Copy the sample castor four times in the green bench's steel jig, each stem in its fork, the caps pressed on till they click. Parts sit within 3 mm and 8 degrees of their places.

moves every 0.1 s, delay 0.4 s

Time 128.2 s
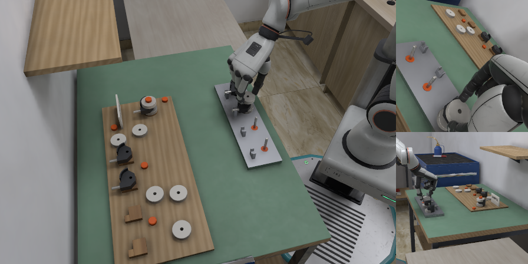C550 R543686445500600500424500435024t522536676i521599678m509564589r486561579l469560572e634576410

hold
R501501499
hold
hold
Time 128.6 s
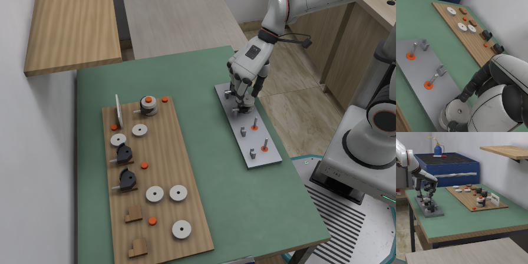C550 R543689445500600500424500435024t522536676i521599678m509564589r486561579l469560572e633576412

Rt500513497i502486497
Rt500504499i501495499
R500501500500501500500t500499500i500501500
R500499499t500499500
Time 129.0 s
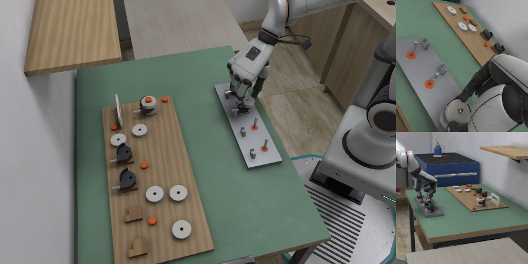C550 R543690445500600500424500435024t521536676i521599678m509564589r486561579l469559572e633576412

R500492499t500499500i500502500
R499484498t500498500i500502500
R493480489t500494500i500505500m500499502r500499502l500499502
R486481478i500504500m500499508
R479487467500499500500i500502500m500497511r500497508l501497507
R474493460m500498510r500498505l501499504
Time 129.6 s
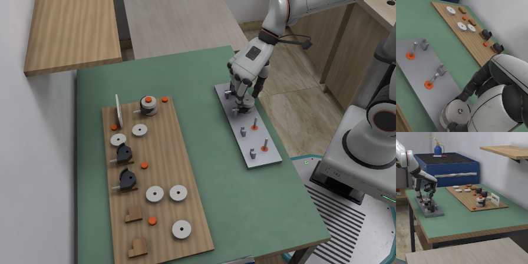C550 R543689445500600499424500435027t521534676i521601678m509564589r486561579l469559572e633576411

R472497457500499500500t500499500m499500507r500496506l501498507
R472499457m499501504r500497505l501499506
R471500456500499501500m500501503l501499505
R472500456499499502500r500500503
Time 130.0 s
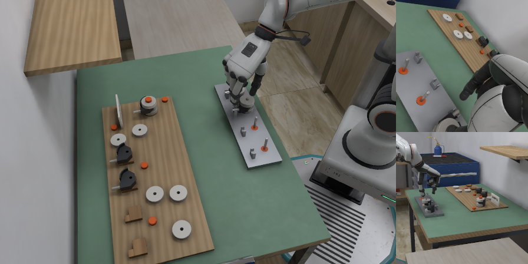C550 R537681437500600500424500435034t521528676i521606678m509562597r486559583l469558576e636576408

R472499457499499502500m500500501r500501502
R472499457499499502500l500500501
R471500456499499502500r500501502
R472500456499499502500
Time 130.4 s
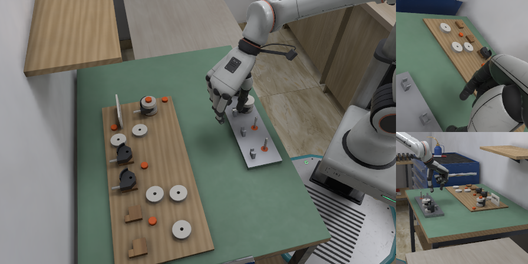C550 R524681419502600501425502434035t521528676i521606678m509562604r486555591l470556583e633576409

R472500456499499502500
R472500457499499502500
R472500457499499502500
R472500457499499502500
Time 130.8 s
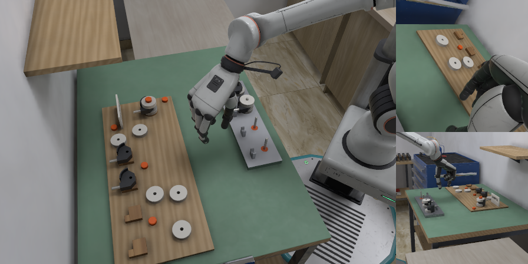C550 R511681400502600501426502432035t521528676i521606678m509562605r486556593l470556585e625577409

R473506459499499502500
R475513462499499501500
R481521471
R488525481
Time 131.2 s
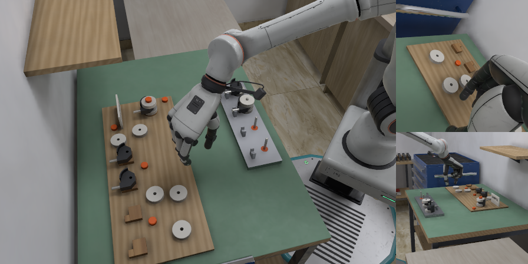C550 R499681381501600501427502431035t521528676i521606678m509562605r486557594l470556585e614580406

R494524491
R498518497
R501510500499500502500
hold
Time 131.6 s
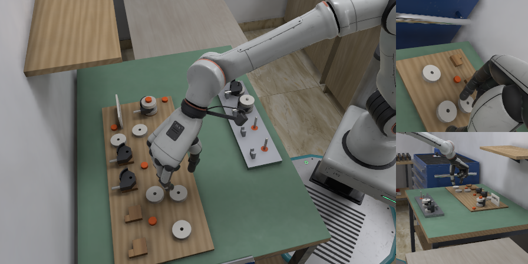C550 R488686365502600501429502430035t521528676i521606678m509562605r486557594l470556585e602584402

R501499501
hold
hold
hold
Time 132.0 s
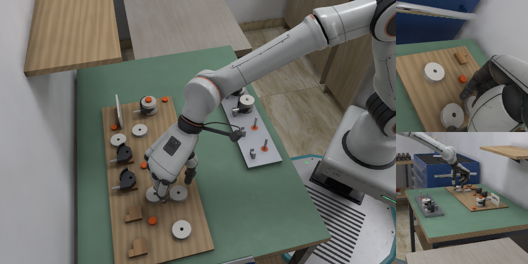C550 R486694363501600501429501430035t521528676i521606678m509562605r486557594l470556585e598586401

R501499501
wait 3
R502504500
R503509500
R503511501
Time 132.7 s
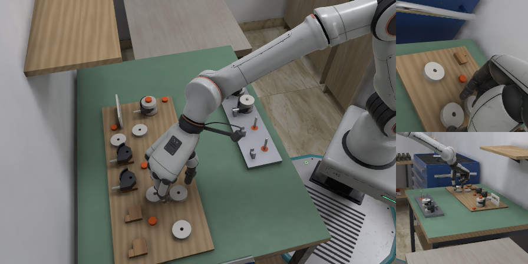C550 R486694363500600500429500430035t521528676i521606678m509562605r486557594l470556585e598586401

R502508501
R501504500
hold
hold
R501500500500499500500t500502500i500498500
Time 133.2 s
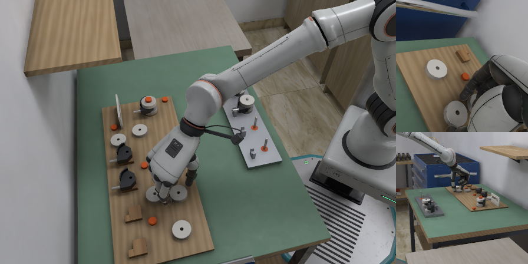C550 R486697363500600500429500430035t521528676i521606678m509562605r486557594l470556585e597587401

Rt500505500i500495500
hold
R501500500t500504500i500495500
Rt500503500i500495500
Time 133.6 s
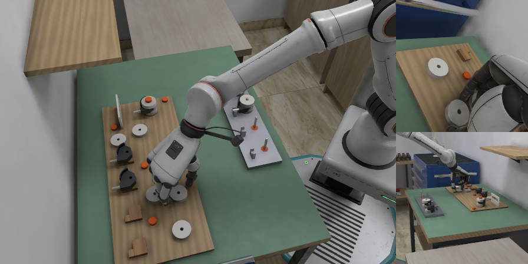C550 R486699363500600500429500430034t521528676i521605678m509562605r486557594l470556585e597587401

Rt500503500i500495500
Rt500503500i500494500
Ri500495499r500501499
Rt501509498i502488497m500500497r500501497l501500497
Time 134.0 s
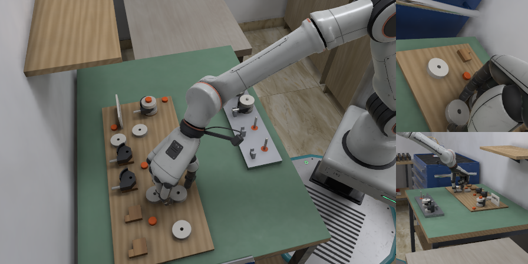C550 R486699363500600500429500429027t521533676i521602678m509562605r486557594l470556585e597587401

Rt501516496i502482495m500500495r500500496l501501496
Rt501518496i502482496r500500496
R501499500t501518496m500500495r500500496l501501496
R501492500m500500496r500500496
R501482501m500500496r500501496l501501497
R502470504m500500496r499501496l500501497
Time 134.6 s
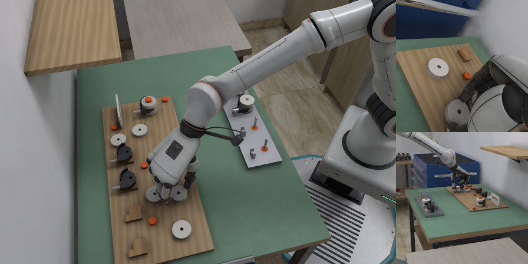C550 R486699363500600500429500429024t522534676i522598678m509562602r486557591l470556582e597587401

R505464510m500500496r499501496l500501497
R511465522m500500496r499501496l500501497
R516470534m500501496r500501497l500501497
R520481543
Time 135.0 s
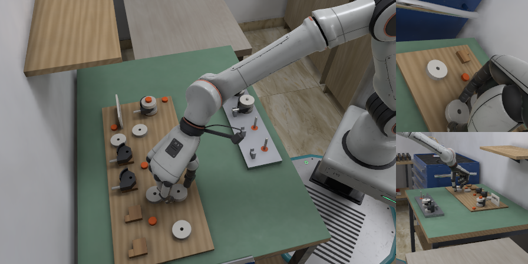C550 R486696363500600500429500429024t522535676i521598678m509562596r486558586l470557578e598586401

R523492548m500502498r500502498
R524499550
R524500549500500498500
R524500549
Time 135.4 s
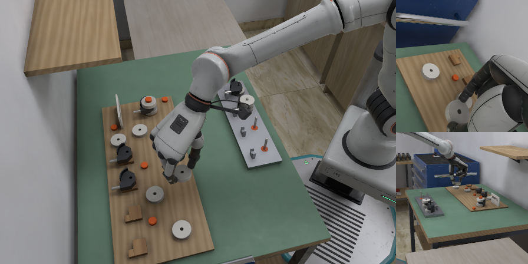C550 R490683370499600500429500429024t522535676i521598678m509562592r486558582l469559574e608582404

R524500549
R524500549
R524500550
R524500549
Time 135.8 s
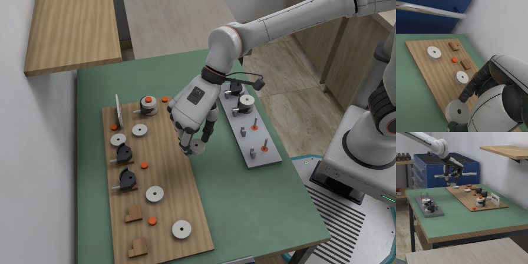C550 R500680390499600500429499429025t522535676i521598678m509564589r486560580l469559573e617579409

R523500549
R523500550
R524501549
R524501549
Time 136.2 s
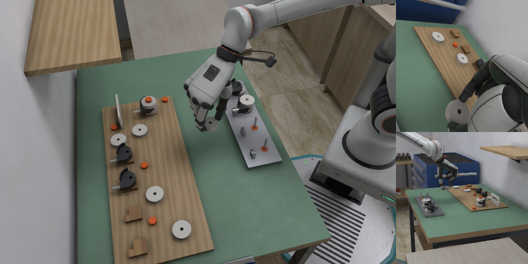C550 R511679414499600499429499430025t522535676i521598678m509564589r486560580l469559573e623578411

R524500549
R522500548
R522501547
R520501542
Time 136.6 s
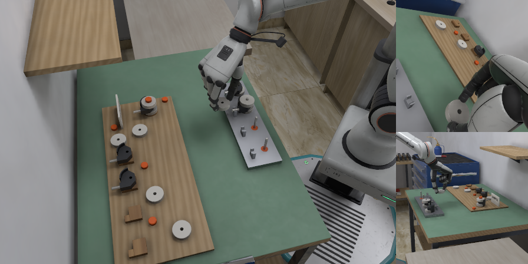C550 R522679435499600499429499430025t522535676i521598678m509564589r486560580l469559573e625578414

R517501534
R512503524
R508505516
R504504508
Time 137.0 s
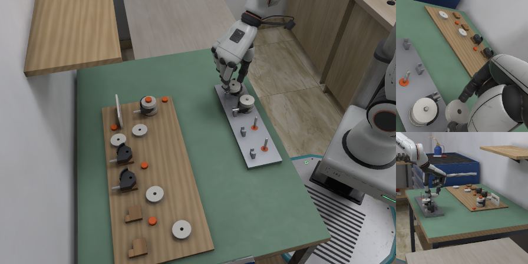C550 R532679456499600499429499430025t522535676i521598678m509564589r486560580l469559573e624578419

hold
hold
hold
hold
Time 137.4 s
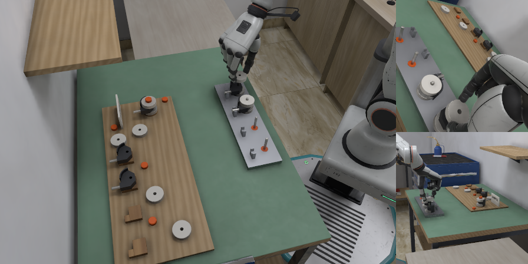C550 R538681467500600499429499430025t522535676i521598678m509564589r486560580l469559573e623579424

hold
R500500498
hold
hold
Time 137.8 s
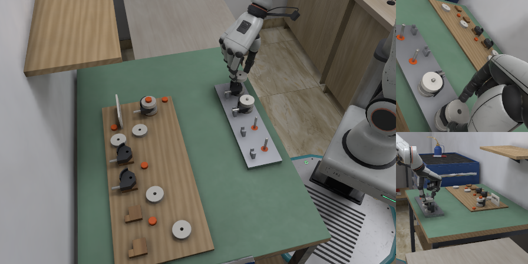C550 R538681468500600500429500430025t522535676i521598678m509564589r486560580l469559573e622580424

hold
R501504499
R501508498
R499508498
R497506499
R499505499
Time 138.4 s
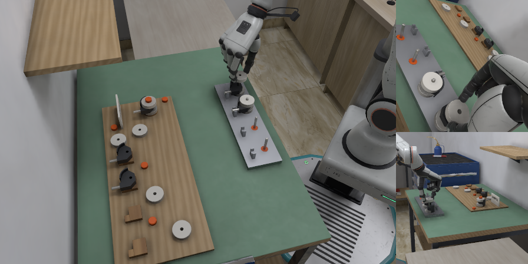C550 R538681468500600500429500430025t522535676i521598678m509564589r486560580l469559573e622579424

R501504499
hold
hold
hold
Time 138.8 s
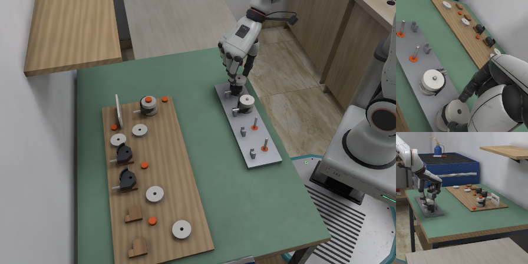C550 R538685467501600500429500430025t522535676i521598678m509564589r486560580l469559573e621580425

R500505499
R500510499
R500510499
R500506499
R501503499
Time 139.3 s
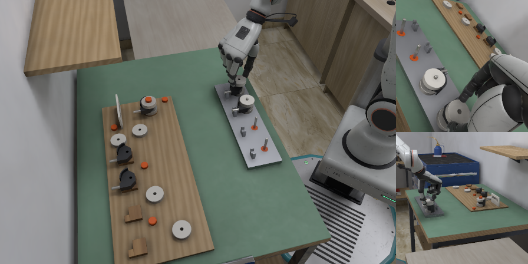C550 R538686467500600500429500430025t522535676i521598678m509564589r486560580l469559573e621580425

hold
hold
Rt500514497i502487497
R501501499500501500500t500505499i501496499
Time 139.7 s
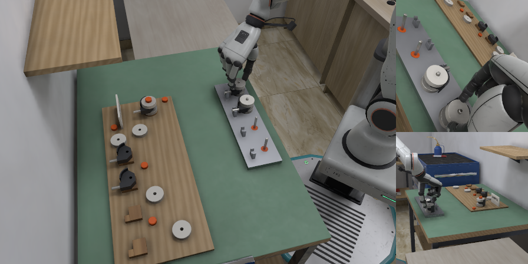C550 R537690467500600500429500430025t522535676i521598678m509564589r486560580l469559573e620581427

Rt500499500i500501500
R501500499t500499500i500501500
R500493499t500498500i500501500
R500484499t500498500i500502500
R500474497t500495500i500505500m500499503r500499502l500499502
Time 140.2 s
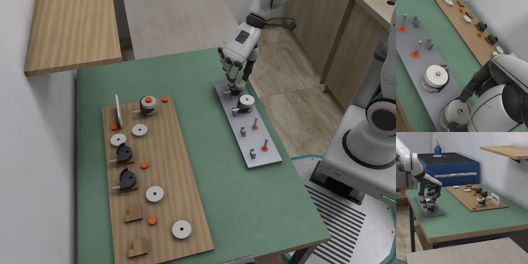C550 R538690467500600500429500430025t522535676i521599678m509564589r486560580l469559573e620580427

R498469493t500495500i500505500m500499508r500496504l500498505
R492474478m500499508r500498508l500499504
R487484463m500500509r500499506l502497505
R484492454m500499508r500500504l502497505
